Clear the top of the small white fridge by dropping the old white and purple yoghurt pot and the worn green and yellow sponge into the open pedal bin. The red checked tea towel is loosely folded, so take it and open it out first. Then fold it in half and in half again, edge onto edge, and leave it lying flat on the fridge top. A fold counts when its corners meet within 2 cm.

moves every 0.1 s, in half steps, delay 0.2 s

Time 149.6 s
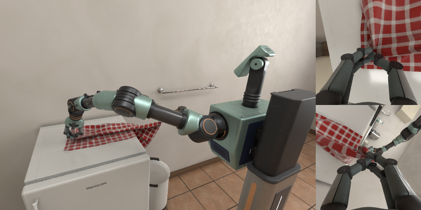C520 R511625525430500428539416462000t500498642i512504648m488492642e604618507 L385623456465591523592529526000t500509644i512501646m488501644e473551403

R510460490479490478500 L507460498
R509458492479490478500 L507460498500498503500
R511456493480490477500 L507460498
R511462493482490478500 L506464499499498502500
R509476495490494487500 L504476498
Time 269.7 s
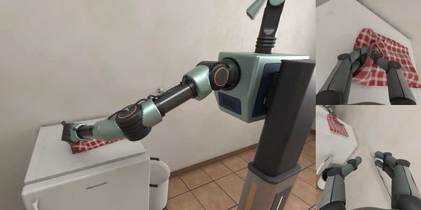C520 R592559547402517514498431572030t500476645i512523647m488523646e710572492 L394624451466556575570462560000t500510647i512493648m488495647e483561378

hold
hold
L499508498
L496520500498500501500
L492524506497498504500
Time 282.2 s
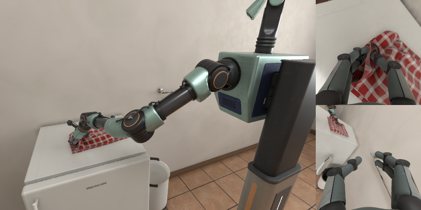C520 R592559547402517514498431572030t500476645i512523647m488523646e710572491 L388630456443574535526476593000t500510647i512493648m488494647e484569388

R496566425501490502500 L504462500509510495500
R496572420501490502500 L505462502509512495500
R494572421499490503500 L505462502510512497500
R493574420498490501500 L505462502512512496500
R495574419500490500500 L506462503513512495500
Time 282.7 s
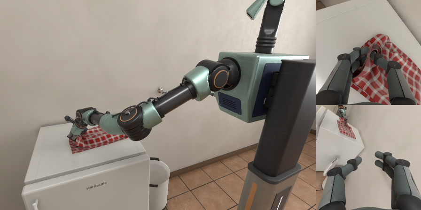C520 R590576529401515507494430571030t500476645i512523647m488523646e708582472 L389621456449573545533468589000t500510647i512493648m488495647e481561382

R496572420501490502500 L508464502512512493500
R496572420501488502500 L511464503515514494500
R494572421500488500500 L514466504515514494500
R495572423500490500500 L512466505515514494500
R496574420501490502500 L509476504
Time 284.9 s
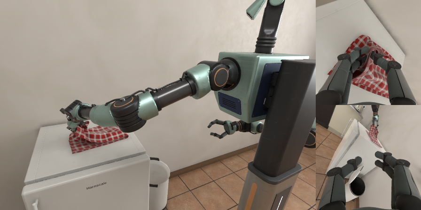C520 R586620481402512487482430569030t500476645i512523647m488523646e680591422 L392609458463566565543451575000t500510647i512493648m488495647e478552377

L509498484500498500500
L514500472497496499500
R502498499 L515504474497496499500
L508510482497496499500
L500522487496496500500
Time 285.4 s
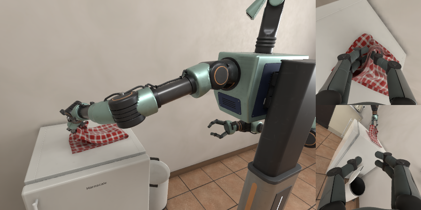C520 R586620481402512487482430569030t500476645i512523647m488523646e680591422 L394610454462567563542452577000t500510647i512493648m488495647e478545373

L493532490494496501500
L492534493493494504500
L494532497494494506500
L495530498492496506500
L496526500494496506500
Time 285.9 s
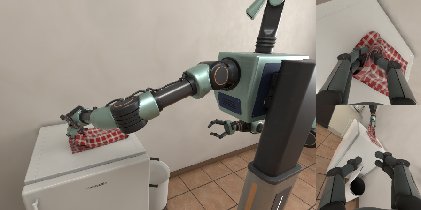C520 R586620481402512487482430569030t500476645i512523647m488523646e680591422 L392618452458570558539456581000t500510647i512493648m488495647e480553375

L498514501
L501502502498498501500
hold
L502496499
hold
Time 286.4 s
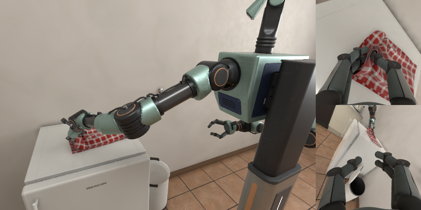C520 R586620481402512487482430569030t500476645i512523647m488523646e680591422 L391622452455571555538460583000t500510647i512493648m488495647e481558378

hold
L500508500501504502500
L498516501504508503500
L497522504506510503500
L497520504506510503500
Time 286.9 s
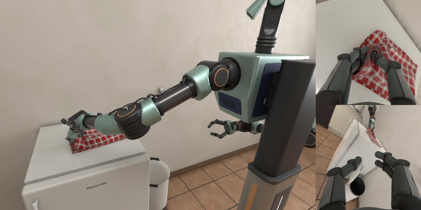C520 R586620481402512487482430569030t500476645i512523647m488523646e680591422 L390624452456570557541459582000t500510647i512493648m488495647e482560379

L499512503504506503500
hold
hold
L504496498
hold
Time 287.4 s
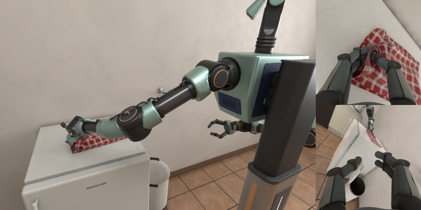C520 R586620481402512487482430569030t500476645i512523647m488523646e680591422 L390627453457567561545458579000t500510647i512493648m488495647e482563383

L499500503502504504500
L496502509503508505500
L495504512505510504500
L493504513505510504500
L495506512505508504500
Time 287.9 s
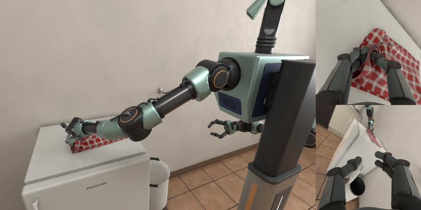C520 R586620481402512487482430569030t500476645i512523647m488523646e680591422 L389628454459565564550458576000t500510647i512493648m488495647e482565386

L495504512503508505500
hold
L501498502501502502500
hold
hold
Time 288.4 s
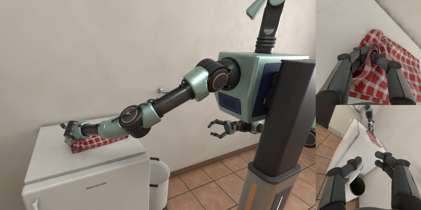C520 R586620481402512487482430569030t500476645i512523647m488523646e680591422 L387629457461562568555458572000t500510647i512493648m488495647e482567393

L504494503t500464476i500529483
L505492504t500473483i500520488m500518489
L506492503502500499500t500493494i500503495m500501496
L506494503501500497500t500507498i500491498m500489499
L507494505t500510499i500489499m500488500
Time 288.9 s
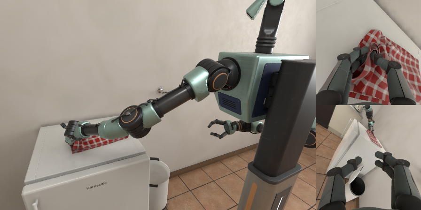C520 R586620481402512487482430569030t500476645i512523647m488523646e680591422 L388629457461562568555457571000t500510646i512492647m488493647e482567392

L507494505502500499500t500512501i500488501m500487501
L508496498503500496500t500506501i500494501m500494501
L510496493503500496500t500501500
L511496487504500495500i500501500m500501500
L514494483505500493500t500494498i500505498m500505498
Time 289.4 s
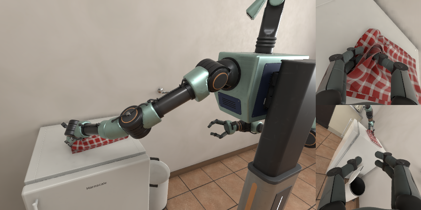C520 R586620481402512487482430569030t500476645i512523647m488523646e680591422 L389628458462562569554455571022t500520645i512481647m488481647e482566391

L515496481505500493500t500490496i500508497m500509497
L515496481505500493500t500489496i500509497m500509497
L513496482505500493500t500504502i500497501m500497501
L512496484503500494500
L512498484504502495500
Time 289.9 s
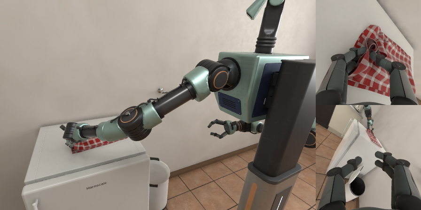C520 R586620481402512487482430569030t500476645i512523647m488523646e680591422 L392628453466561571551448569005t500511642i512488644m488488644e482565385

L514496483504502495500i500497501
L513496482504500495500m500498501
L510496485503500496500
L509498491501500497500
hold
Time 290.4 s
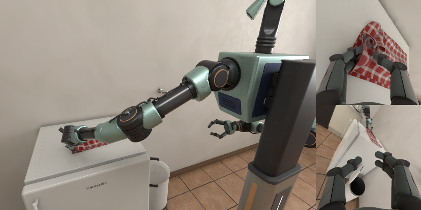C520 R586620481402512487482430569030t500476645i512523647m488523646e680591422 L395628449469560574549444567020t500519645i512482646m488482647e483563381

hold
hold
L506494494502500499500
L509490488503500496500
L510490485503500496500
L510492485503500496500
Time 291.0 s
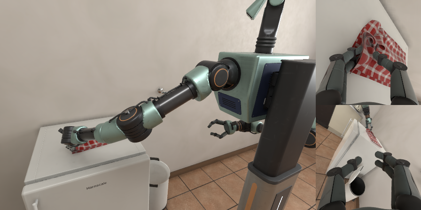C520 R586620481402512487482430569030t500476645i512523647m488523646e680591422 L396627448470560574548442566020t500519645i512482646m488482647e483562379

L509494484503500496500
L508494482503500496500
L506496481503500496500
L504496482503500496500
L503496489
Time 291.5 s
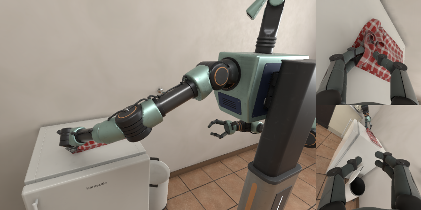C520 R586620481402512487482430569030t500476645i512523647m488523646e680591422 L398626443472560575545439565020t500519645i512482646m488482647e483559375

hold
hold
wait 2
L502498495
L499500489
L498500488
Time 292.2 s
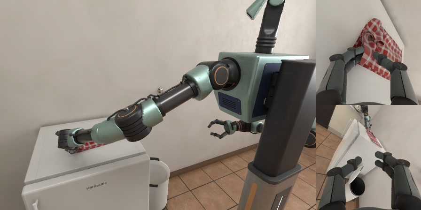C520 R586620481402512487482430569030t500476645i512523647m488523646e680591422 L398626442473559576545438564020t500519645i512482646m488482647e482558375

L498500488
L497498486
L499498485
L499498482
L499498482
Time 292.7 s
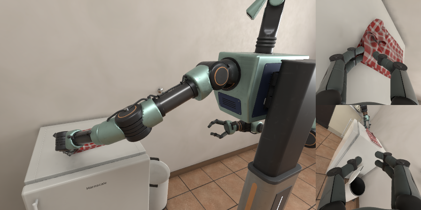C520 R586620481402512487482430569030t500476645i512523647m488523646e680591422 L396627438473559576545438564020t500519645i512482646m488482647e482559376

L499498480
L499498480
L498496479
L496492475
L495488473
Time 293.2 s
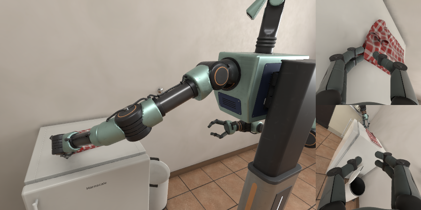C520 R586620481402512487482430569030t500476645i512523647m488523646e680591422 L395627433473559576545438564020t500519645i512482646m488482647e482558375

L495486473
L497480474
L498472476
L497464477
L496462480
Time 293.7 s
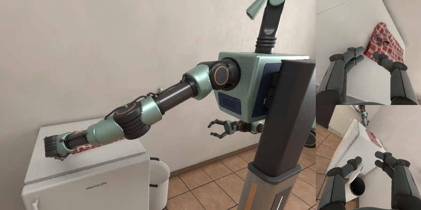C520 R586620481402512487482430569030t500476645i512523647m488523646e680591422 L394623426473559576545438564020t500519645i512482646m488482647e481555373

L500474487
hold
L503496501
hold
hold
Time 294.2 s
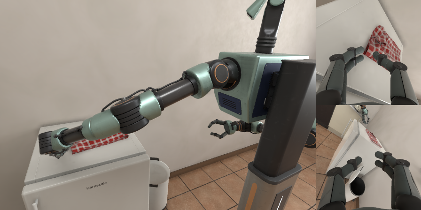C520 R586620481402512487482430569030t500476645i512523647m488523646e680591422 L393618423473559576545438564020t500519645i512482646m488482647e480550371

hold
L490482524497498504500
L475466547495494507500
L464452569493490508500
L458446579491488509500
L457444580491488512500
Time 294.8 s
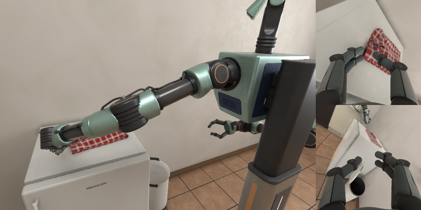C520 R586620481402512487482430569030t500476645i512523647m488523646e680591422 L389614429469560574545441567020t500519645i512482646m488482647e479548373

L458448575491490512500
L458448575492490511500
L456446574492488511500
L457448573491488512500
L462452568491488512500
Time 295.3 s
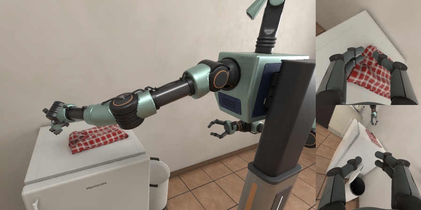C520 R586620481402512487482430569030t500476645i512523647m488523646e680591422 L377601450457562566543450575020t500519645i512482646m488482647e476553387

L470460555493492508500
L477466542495494507500
L487480523496496505500
L496490509
hold
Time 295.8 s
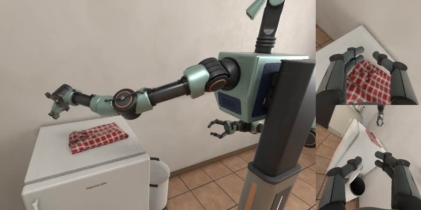C520 R586620482402512487482430569030t500476645i512523647m488523646e680591422 L368591465448562558540458581020t500519645i512482646m488482647e473553405

hold
hold
L504498498
L504502498
Re502510499 L504508498e501514497
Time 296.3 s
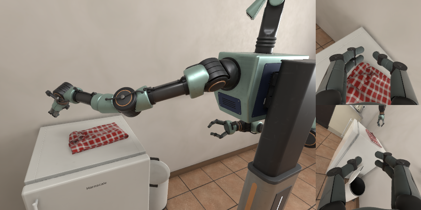C520 R586620481402512487482430569030t500476645i512523647m488523646e680591422 L367591466447563557540459582020t500519645i512482646m488482647e473553405

Re505518497 L504516498e499522498
Re507524496 L504520498e500526500
R502494499e507524496 L502522499e500528500
Re507528496 L502528499e500532500
Re507532496 L502534499e500536500
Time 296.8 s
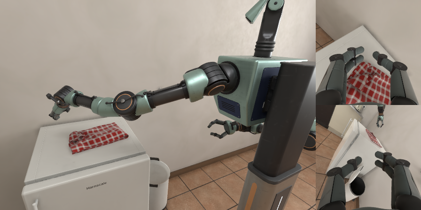C520 R586620481402512487482430569030t500476645i512523647m488523646e681595421 L367596466447563557540459582020t500519645i512482646m488482647e473558405

Re508534498 L504536500e500540500
Re509536500 L504536500e500542500
Re509540500 L504540498e500544500
Re510540502 L502540499e500544500
Re511542503 L502542499e500544500
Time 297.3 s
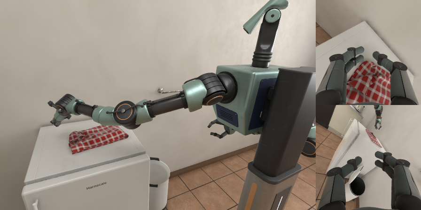C520 R586620481402512487482430569030t500476645i512523647m488523646e683604421 L368606466447563557540459582020t500519645i512482646m488482647e473569405

Re509542504 L502540499e500544500
Re510544506 L504540498e500546500
Re511542508 L504536500e500542500
Re509536509 L502532499e500538500
R503500501e508534507 L502530499e500534500
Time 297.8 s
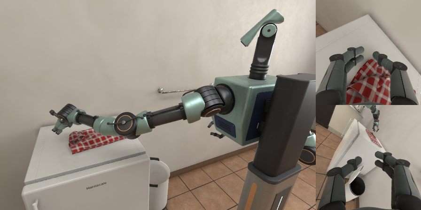C520 R586620481402512487482430569030t500476645i512523647m488523646e686615422 L367618466447563557540459582020t500519645i512482646m488482647e473580405

Re506530508 L502526499e500530500
R502500499e506524506 L504522498e500526500
R504500498e505520504 L504516498e500520500
R502502499e502514504 L502510499e500514500
R503502501
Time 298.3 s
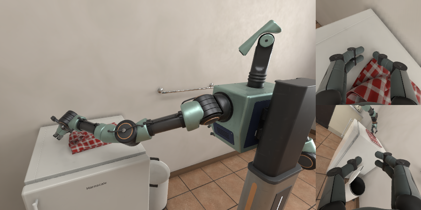C520 R586620481402512487482430569030t500476645i512523647m488523646e688623424 L367625466447563557540459582020t500519645i512482646m488482647e473588405

R503500501501500502500 L503500501
hold
hold
L504498498
hold
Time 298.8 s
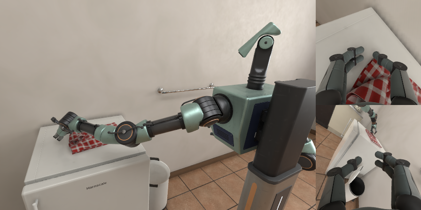C520 R586620482402512487483430569030t500476645i512523647m488523646e689624425 L367626466447563557540459582020t500519645i512482646m488482647e473588406

Lt500517500i500497500m500516496
Lt500529502m500521491
Lt500526502m500521490
Lt500523500m500515491
Lt500523497m500509493
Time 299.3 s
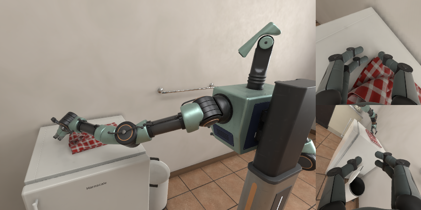C520 R586620482402512487482430569030t500476645i512523647m488523646e689624425 L367626466447563557540459582035t500542647i512480646m488500640e473588405

Lt500521497
Lt500516497
Lt500511498
Lt500510498
Lt500508499
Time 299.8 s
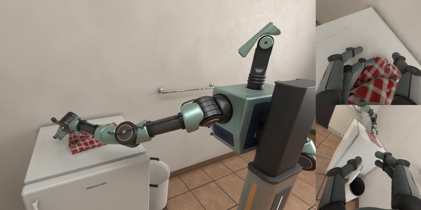C520 R586620482402512487482430569030t500476645i512523647m488523646e689624425 L367626466447563557540459582058t500569644i512479646m488508633e473588405

Lt500508498
Lt500508497
Lt500509497
L500498500497500504500t500508497
L496504502491504509500t500507497
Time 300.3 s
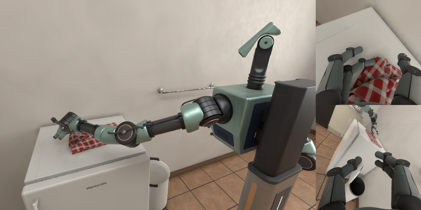C520 R586620482402512487482430569030t500476645i512523647m488523646e689624425 L367626466447563557540459582071t500582641i512479646m488508633e473588405

L495508503488508516500t500509495
L495510503486510517500t500509494
L496512502486510517500
L499512503487508514500t500502498
L501512502489506513500t500498500
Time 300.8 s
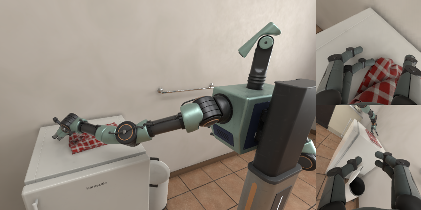C520 R586620482402512487482430569030t500476645i512523647m488523646e689624425 L366629466443562555550473582084t500595634i512479646m488508633e474589408

L501514502489506513500t500497501
L503512501492506511500t500498501
L504504500496502505500
hold
L502496499
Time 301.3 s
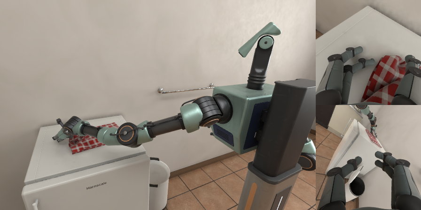C520 R586620482402512487482430569030t500476645i512523647m488523646e689624425 L365633467440561552555484582082t500593635i512479646m488508633e475591408

hold
L502496499
L502496499
L503500501
L506506503
L506508503
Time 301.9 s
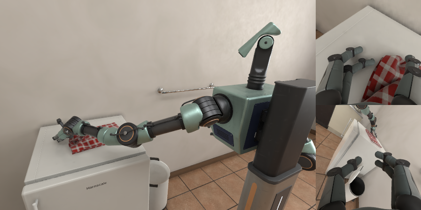C520 R586620482402512487482430569030t500476645i512523647m488523646e689624425 L365633467440561552555484582082t500593635i512479646m488508633e475591409

L504508503
L503506501
L504506500
L504506498
L502496499
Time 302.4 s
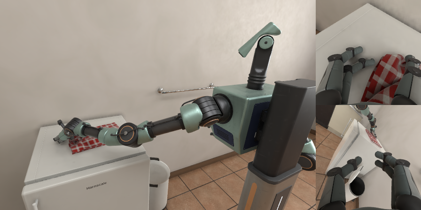C520 R586620482402512487482430569030t500476645i512523647m488523646e689624425 L365635468440561552555484582082t500593635i512479646m488508633e475592410

Lm500499501
hold
hold
hold
hold
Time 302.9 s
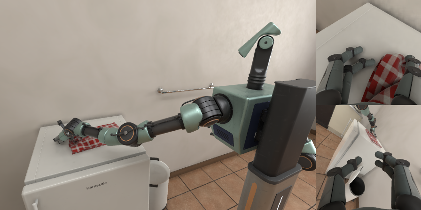C520 R586620482402512487483430569030t500476645i512523647m488523646e689624425 L365635468440561552555484582082t500593635i512479646m488509633e475592410

L506496503
L510496506501502502500
L510494506
L507494505
L507494505
L509492504
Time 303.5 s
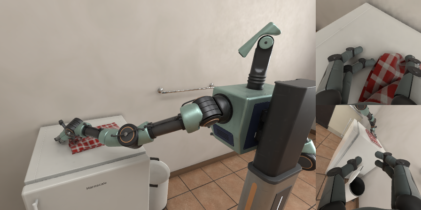C520 R586620482402512487482430569030t500476645i512523647m488523646e689624425 L367635469440561553556484581082t500593635i512479646m488508633e475593409

L508490502
L508490502
L508488502
L508486502
L507484501
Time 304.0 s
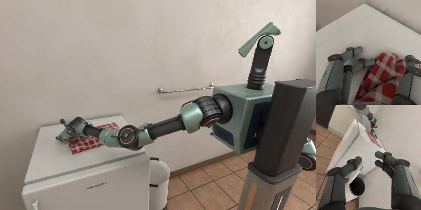C520 R586620482402512487482430569030t500476645i512523647m488523646e689624425 L368634470440561553556484581082t500593635i512479646m488508633e476594407

L507484501
L507484501
L508484502
L510484502
L510486502
